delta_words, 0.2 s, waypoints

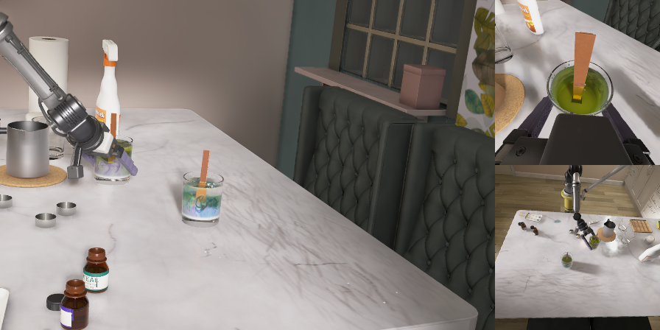R -243 456 1487, 26 62 74, 95 0 -32, 77. Camera 514, 3 28 96, 100 -9 0

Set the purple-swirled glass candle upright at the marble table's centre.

R left 7 away 39 ccw 2 close 10
